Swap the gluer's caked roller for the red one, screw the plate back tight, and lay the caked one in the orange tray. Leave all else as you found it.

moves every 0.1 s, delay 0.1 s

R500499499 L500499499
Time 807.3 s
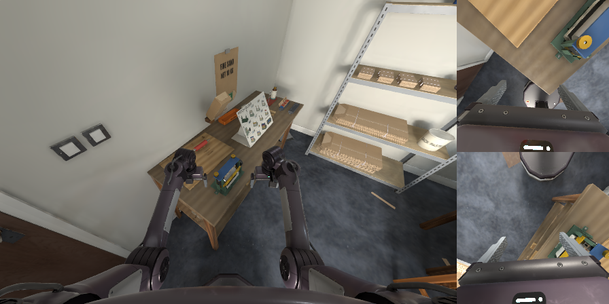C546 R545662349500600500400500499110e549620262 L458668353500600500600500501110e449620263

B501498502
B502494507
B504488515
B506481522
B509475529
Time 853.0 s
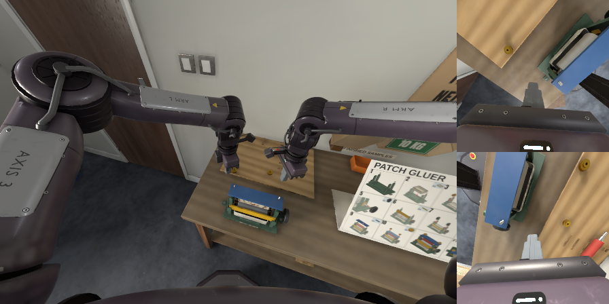C546 R554624333500600500485500599000e606527287 L501625342500600500531500405000e443525304

R507498492500503500540 L508503505501500497500
R515497487500506500540 L516507511502500495500
R522495482500509500540 L524510517503500493500
R530493476500512500539 L532514522504500490500
R535492471500515500500 L539516525506500487500
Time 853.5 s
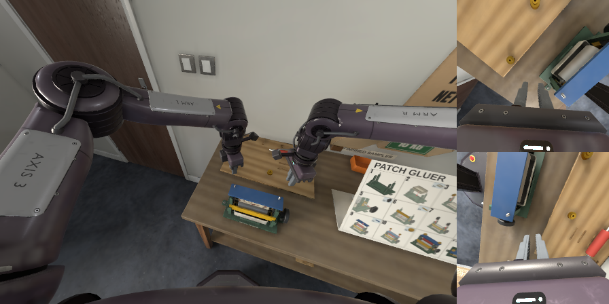C546 R561622328500600500493500600019e612528281 L508628348507600503531501405028e446529306

R537493469500515500500 L543518524507499484500
R536493469500514499500 L545520521507497482500e508532505
R531493473500513499500 L546521515507497480500e503532504
R525494479500511499500e512511471 L545520511508497478500e500535502
R517496486499507499500e506502482 L539517507507496480500
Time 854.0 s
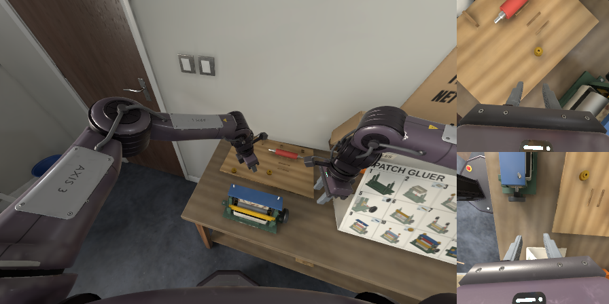C546 R580619313500600501520499598044e627536258 L532639360535592515534502406040e450545309

R509497491499504500500e502497490 L531513505505497484500
Re500499498 L522510504504498489500
L514507502502499493500
L509505501
L505505500501500499500
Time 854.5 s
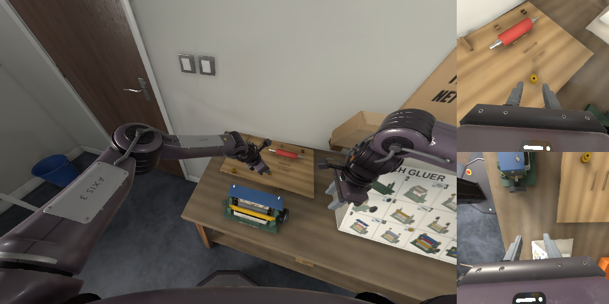C546 R586618309500600500528500596044e629538252 L548646364557579524539500408040e451558308

hold
L499500499
L499499499
hold
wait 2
L500500499
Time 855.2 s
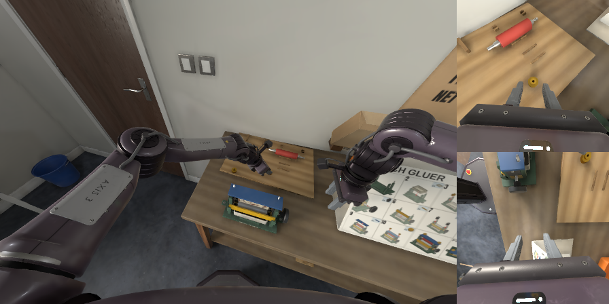C546 R586618309500600500528500596044e629538252 L549648364557578524539500408040e453560308

L501502499
L502503499
L502503500
L502503500
L501503500
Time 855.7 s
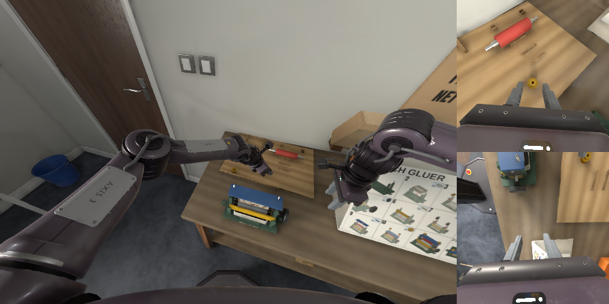C546 R586618309500600500528500596044e629538252 L551650364557578524539500408040e455561308

L501503500
L502504500
L503504500
L502503500
L502503500
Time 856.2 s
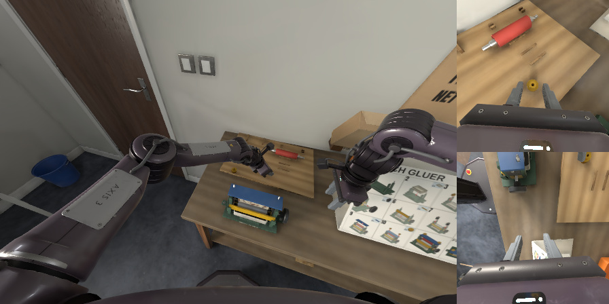C546 R586618309500600500528500596044e629538252 L552652365557578524539500408040e457563307

L502503500
L502503500
L501503500
L502503500
L502503500
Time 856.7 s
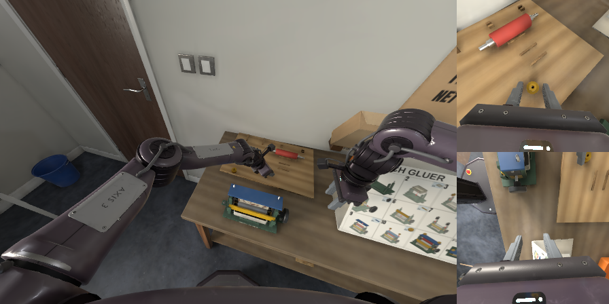C546 R586618309500600500528500596044e629538252 L554655366557578524539500408040e460566306

L502502500
L501502500
hold
hold
hold
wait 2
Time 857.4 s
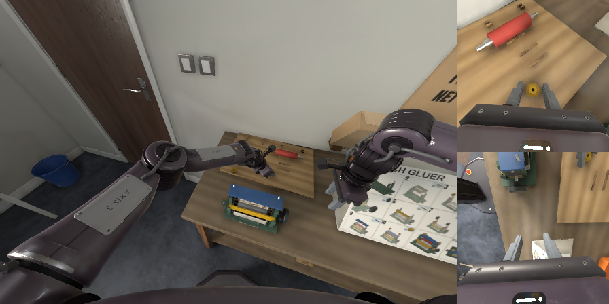C546 R586618309500600500528500596044e629538252 L555656367557578524539500408040e463567305

hold
hold
L498498498500500500460
hold
hold
L499499499
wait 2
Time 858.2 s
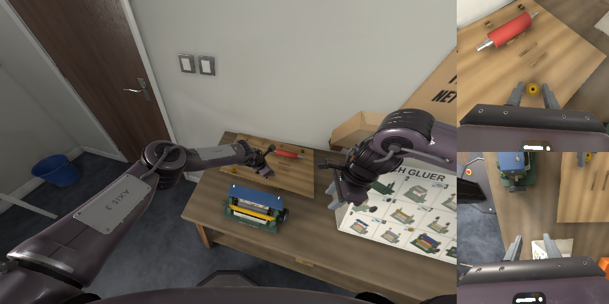C546 R586618309500600500528500596044e629538252 L555656367557578524539500408032e463567305

hold
hold
L499497498
L499493498
L499487499
L499480499
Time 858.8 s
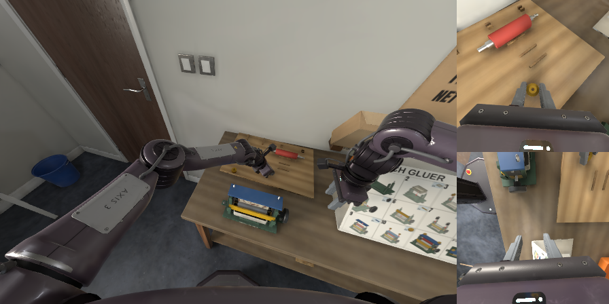C546 R586618309500600500528500596044e629538252 L555654366557578524539500408026e462566305

L498475499
L498473499
L499477499500500499500e497485502
L499485499e500490501
L499491499
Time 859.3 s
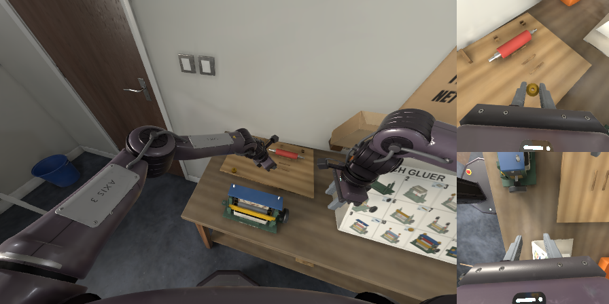C546 R586618309500600500528500596044e629538252 L555642367557578525539500408026e458558307

hold
hold
hold
hold
R497497499501500501494 L499494498
R495494500501500502500 L499486498
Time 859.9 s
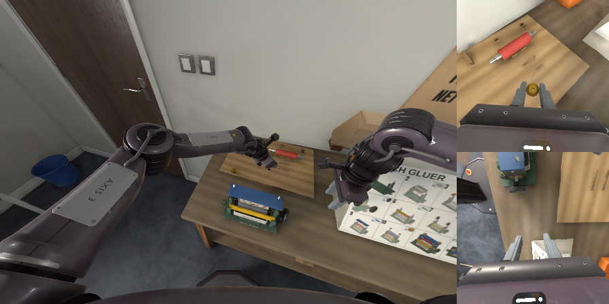C546 R586618309500600500528500596044e629538252 L555641367558578524539500408026e458557308

R490490500502500504500 L498475499
R485486502503500507500 L498465499
R480481503503500510500 L495455496499499499500
R475477504504501512500 L491450494497496497500e482473501
R471473505505501514500 L482451490494492494500
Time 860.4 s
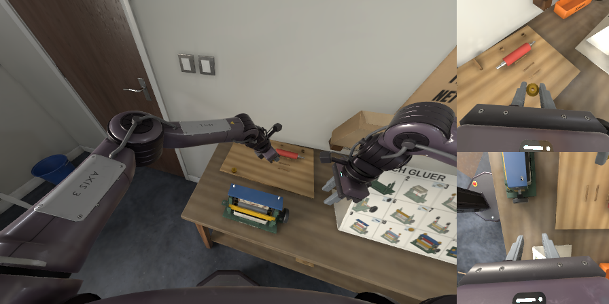C546 R580612311489599504528500596038e630540249 L554626366558578525540499408026e453549308

R468470505505500516500 L473456484492489490500
R466468506506500517500 L466462481490486488500
R466468506506501517500 L463465479488485486500
R468468505505501517500 L462467478487485486500e444502486
R469467505505500517500 L462468477486485486500e448503482
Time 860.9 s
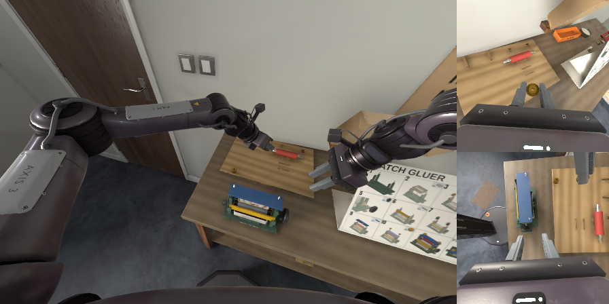C546 R563596314460591514530498595038e632544244 L540603358566570527557477421026e427542306

R468467506506500517500 L463467477485486485500e450506478
R468467506506500517500 L463468478485487485500e451507474
R468467505505500517500 L462467479485487485500
R468467505505501517500 L462467478484487485500
R469467506505501517500 L462467477484488485500
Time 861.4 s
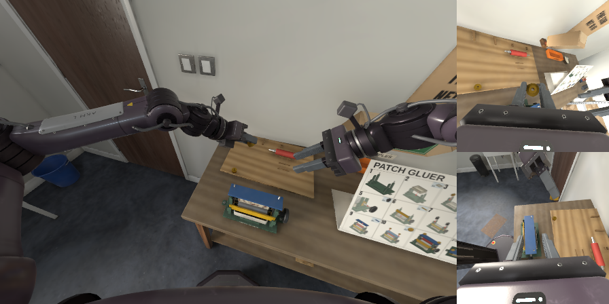C546 R546578318434571522530499595038e632547241 L519584346576558529564442449026e399545293

R469466505506500518500 L462467478484489485500
R469466505506500518500 L462467478483490485500
R470469505505500517500 L464469479483491486500
R479480504504500512500 L475479485488494490500
R489490502503500507500 L487489492494497494500
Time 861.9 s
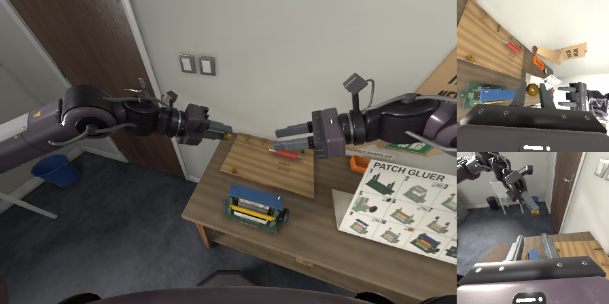C546 R529560322415544528531500595038e633548241 L499567335584545530551415484026e380548270

R494495502502501505500 L493493496496498496500
R495496502501501505500 L494493497496498496500
R494496500501500504500 L494493495497499496500
R493495500502500504500 L495492493497499497500e500516498
R492495500502500504500 L493492493497499497500e502531503
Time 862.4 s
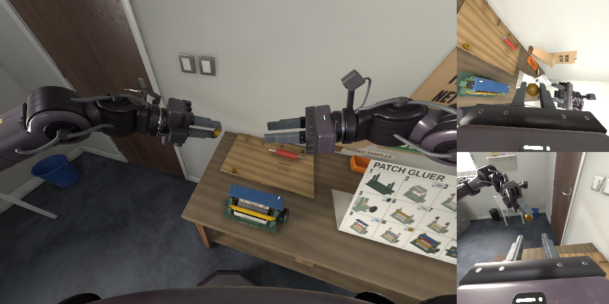C546 R524556323411534530532500595038e633548241 L494562332587540530544410494026e376549263

R493496501501500504500 L492493495497498497500e504533504
R493495501501500504500 L493492496497498497500e507533506
R492495501502500505500 L494491496497498495500e510538506
R488495502503500508500 L499487497497498488500e515548504
R483494504504500511500 L505483498497497482500e521555503
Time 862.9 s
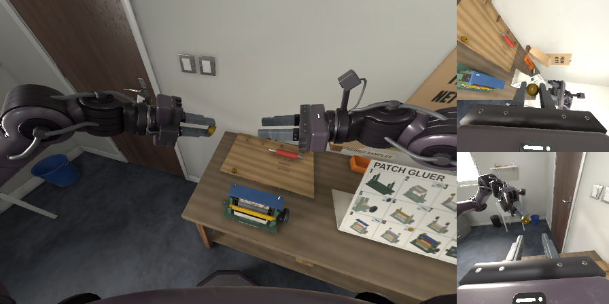C546 R520554324408525531532500595038e633547243 L491558329588536530538407501026e378567264

R481494505504500512500 L511484501498497480500e528556503
R482495505504500512500e497495518 L519489506502499481500e531549504
R486496503504500510500 L523493507504500484500e526535503
R491498502502500507500 L518496505503500490500e518521503
R495498500502500504500 L510497501502499494500e510511501
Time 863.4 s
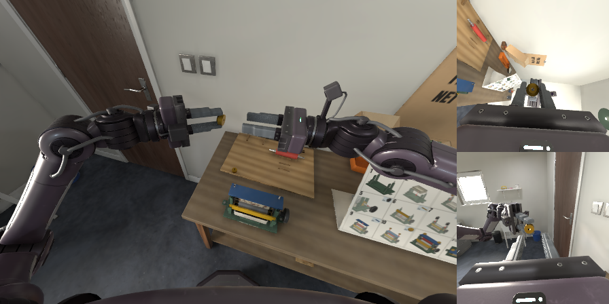C546 R511551327405504532532500595038e631544250 L498552331594506532505400502026e392593265

R497499498 L504499499
L500499498501500499500
hold
hold
L500499499
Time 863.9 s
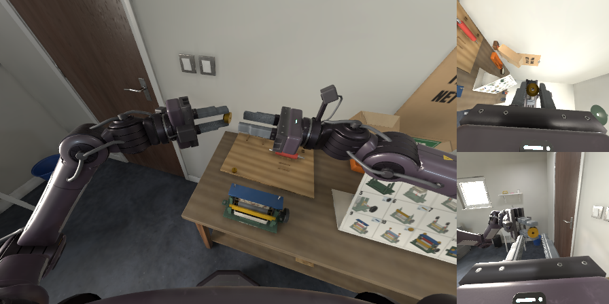C546 R509551328405500532532499595038e631544252 L501551332594500533500400500026e394596265

R500499499
R500499499 L501499498
L501499498
R500500499
L500499499
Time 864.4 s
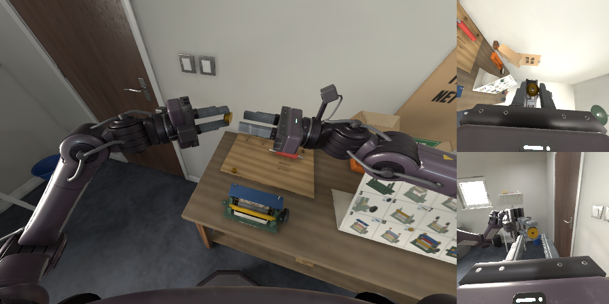C546 R509551328405500532532499595038e631544252 L501551332594500533500400500026e395596266

hold
hold
R497499499
R493499500
R488499502
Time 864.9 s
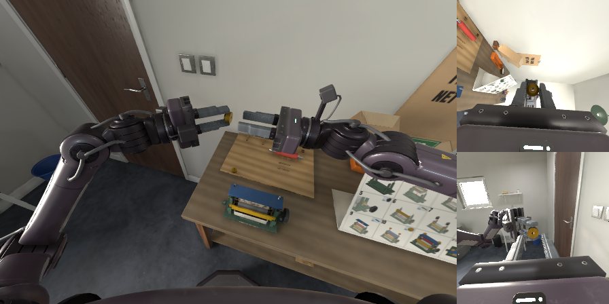C546 R508551328405500532532499595038e631544253 L502551332594500533500400500026e395596266

R486499503
R486499503
R488499502500500500476
R490499501
R492499501
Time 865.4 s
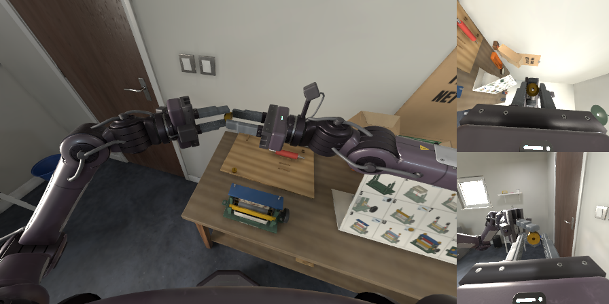C546 R502551330405500532532500595038e628540261 L502551332594500533500400500026e395596266

hold
hold
R499500498
R499499498500500500490
R499499498500500500490
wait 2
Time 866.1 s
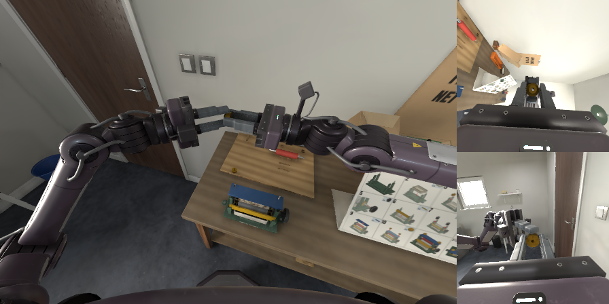C546 R500551331405500532532500595026e627539263 L501551332594500533500400500026e395596266

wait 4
L500500499500500500512
hold
hold
hold
L498499498
L493499497
L487500495501500501500
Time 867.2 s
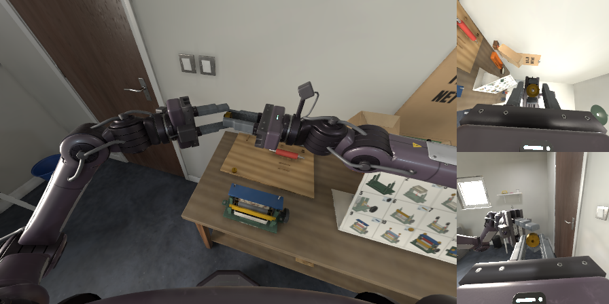C546 R500551330405500532532500595026e627539263 L501551332594500533500400500038e394596265

L479501492502500503500
R502500498 L474502492504501508500
R506500496 L477506494508502518500
R513500494 L481509498513503526506
R522500493499500498500 L484511500514505530500
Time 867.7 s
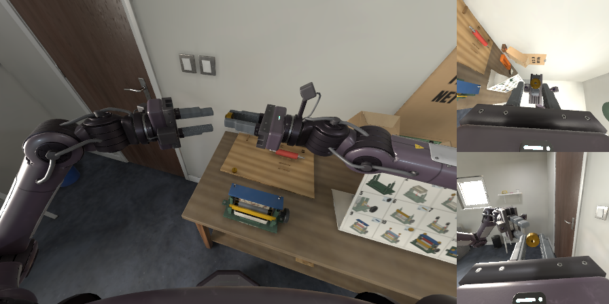C546 R501551330405500532532500595026e628540262 L491553329594511532514401493038e387589261

R525503492497500493500 L485511500513507531500
R521508495495499484500 L485510499513509530500
R515511498493499477500 L484510499512511530500e502459525
R512511500491500475500e495477506 L482510500511513529500e503454522
R511511500492501475500 L482508500509514527500e506455520
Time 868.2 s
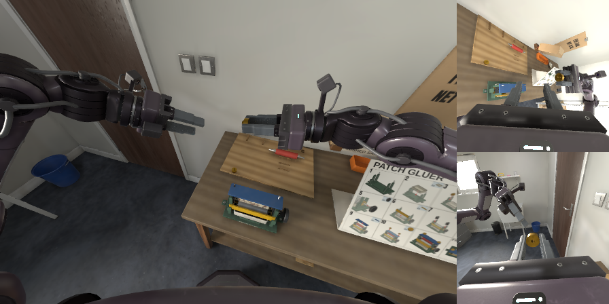C546 R512554328407523530531500595026e630542252 L482559330579555527561429464044e382566272

R510509500493501477500 L485507499507514524500e505455514
R509508499493500480500 L488506498506513521500e504453505
R509508499494500481500 L487505498505513520500e505450500
R510508499494500481500 L486505498504514520500e509447498
R510507499494500481500 L486505499503515520500e514447498
